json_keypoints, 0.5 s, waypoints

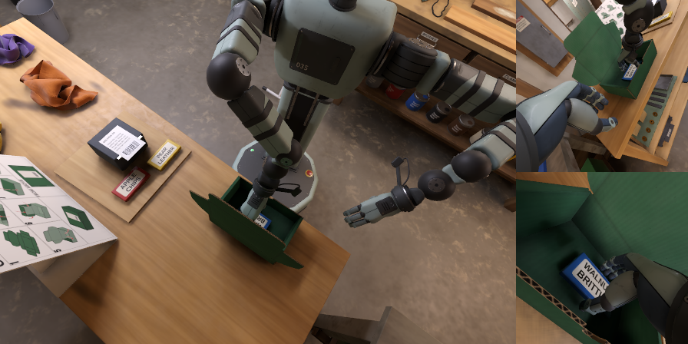R 497 -4 20, 2 -1 -100, 98 -20 2, 65, tips 13 0 104, 17 78 105, 3 78 105, -10 78 102. L 418 242 160, -1 -22 -98, -76 64 -13, 26, tips 13 -20 104, 17 -59 105, 4 -59 105, -10 -59 102. Base. Camera 740 19 805, -45 -8 -89, -37 92 11
{"right": {"points": [495.1, -3.4, 139.6, 455.3, 4.3, 18.9, 538.7, -12.6, 20.4], "thumb": [12.6, 0.4, 104.5], "index": [17.4, 77.8, 105.5], "middle": [3.1, 78.1, 105.4], "ring": [-10.4, 78.2, 102.3]}, "left": {"points": [419.0, 267.8, 277.4, 400.1, 256.2, 157.3, 435.3, 226.8, 163.5], "thumb": [12.8, -19.9, 104.4], "index": [17.3, -58.6, 105.1], "middle": [3.5, -59.0, 105.1], "ring": [-10.5, -59.2, 102.3]}, "base": [0.0, 0.0, 0.000]}

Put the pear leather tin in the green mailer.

{"right": {"points": [494.3, -4.3, 206.6, 453.0, 3.7, 85.8, 539.6, -13.9, 87.4], "thumb": [12.6, -1.6, 104.5], "index": [17.4, 79.8, 105.4], "middle": [3.1, 80.1, 105.4], "ring": [-10.4, 80.2, 102.3]}, "left": {"points": [419.0, 267.9, 277.5, 400.0, 256.3, 157.3, 435.3, 226.7, 163.5], "thumb": [12.6, -19.9, 104.4], "index": [17.3, -58.3, 105.2], "middle": [3.6, -59.0, 105.0], "ring": [-10.4, -58.9, 102.5]}}
